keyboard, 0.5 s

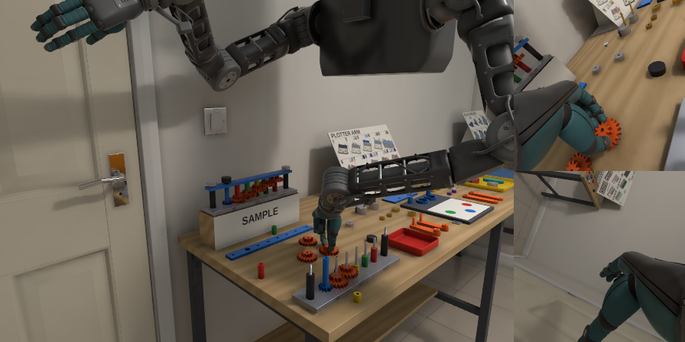R -322 -84 663, -87 44 21, -16 15 -97, 96, tips 15 -12 123, 21 106 124, 4 106 125, -13 107 122. L 190 427 910, 0 100 0, 8 0 -100, 21, tips 15 -28 124, 24 -65 126, 6 -63 125, -10 -40 62. Base. Camera 451, 0 23 97, 100 2 0

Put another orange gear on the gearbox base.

L> r8 x15 ring 0 -1 -2
